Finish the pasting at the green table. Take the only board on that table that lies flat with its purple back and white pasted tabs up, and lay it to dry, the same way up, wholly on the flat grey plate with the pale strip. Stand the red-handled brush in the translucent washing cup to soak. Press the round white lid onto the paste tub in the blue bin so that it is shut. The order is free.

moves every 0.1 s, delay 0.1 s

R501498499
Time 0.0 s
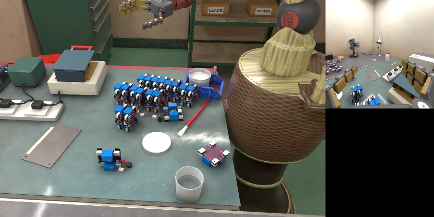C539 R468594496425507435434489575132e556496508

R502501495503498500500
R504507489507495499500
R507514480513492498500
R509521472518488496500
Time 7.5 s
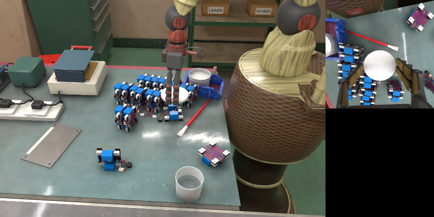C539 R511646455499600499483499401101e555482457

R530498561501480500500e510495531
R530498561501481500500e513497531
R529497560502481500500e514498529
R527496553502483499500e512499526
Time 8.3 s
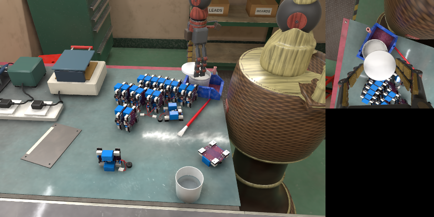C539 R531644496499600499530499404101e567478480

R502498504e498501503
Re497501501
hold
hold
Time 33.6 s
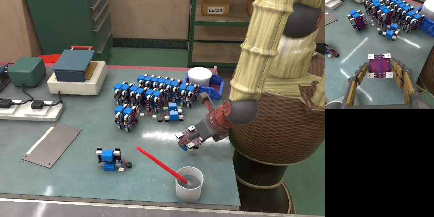C539 R521659408467583545580499560073e567505408

R453491506500475501500
R446490506499472501500
R441491506499473501500
R439491507500476501500
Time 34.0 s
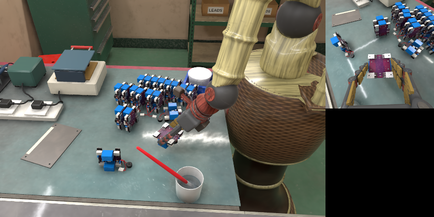C539 R501657411454583530554500584073e563503417

R440493506500481501500
R441493505500485501500
R443495505500490501500
R443495504500494501500
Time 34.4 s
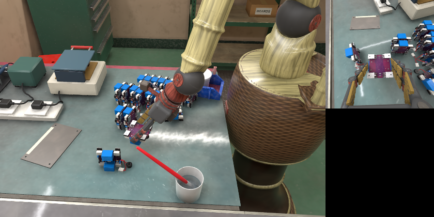C539 R476655413448584518531500595073e554504427

R444497504500497501500
R443497504
R443498505
R442499505
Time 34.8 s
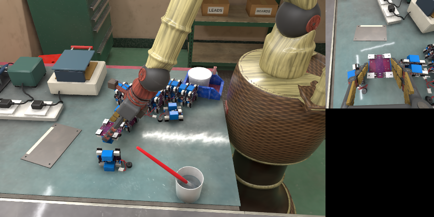C539 R453655415447583516527499596073e542508429

R441501504
R439501504
R438503504
R438504503
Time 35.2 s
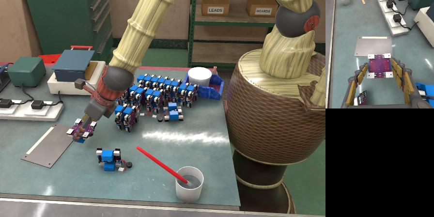C539 R428656416447583516527499596073e527514430

R441505503
R447506503
R463512502499499502500
R479518501
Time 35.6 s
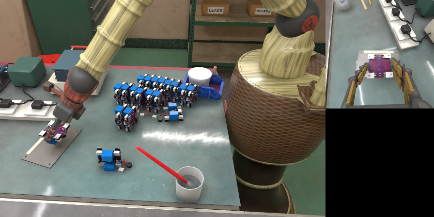C539 R405660418447584516527499596073e514526431

R493518501
R499513500
R501506500
R502502500
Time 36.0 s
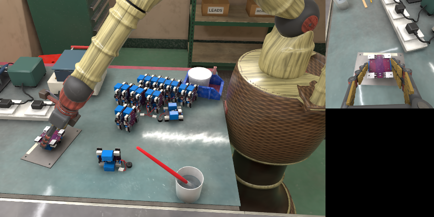C539 R401667418446583515527500596073e510534431

hold
hold
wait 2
R501500501
R501501501500500500522
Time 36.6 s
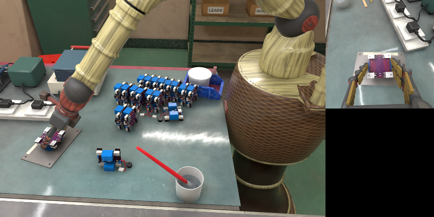C539 R401668418446583515527500596073e509535431

R501501501
R502501501
hold
hold
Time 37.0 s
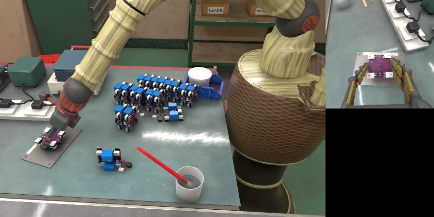C539 R401668418446583515527500596075e509536431

hold
hold
hold
hold
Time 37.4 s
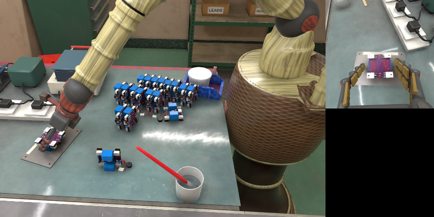C539 R401669418446583515527500596096e509536431

hold
R503487501
R505474500500500500536
R508455499
R511446498
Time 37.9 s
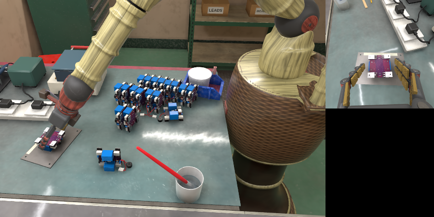C539 R401664418446583515527500596096e511532431

R512442498
R512446498
R510459499
R506471500
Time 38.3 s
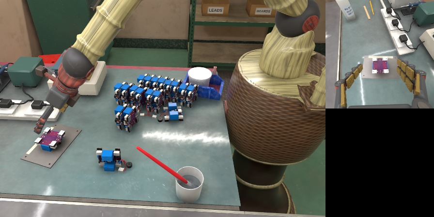C539 R406643416446583515527500596113e519516432

R504486501
hold
hold
hold
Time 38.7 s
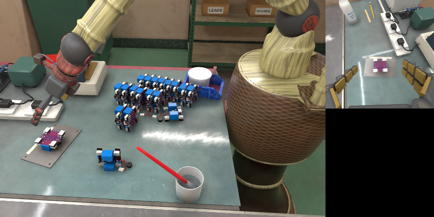C539 R407635416446583515527500596132e522511433

hold
hold
hold
hold
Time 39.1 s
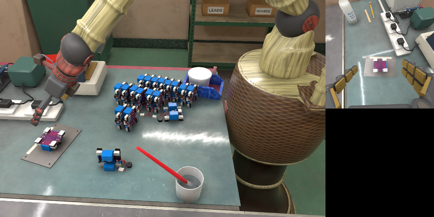C539 R407635416446583515527500596132e522511433

hold
hold
hold
hold
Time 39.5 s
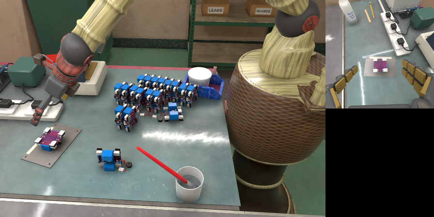C539 R407636416446583515527500596132e522511433

done
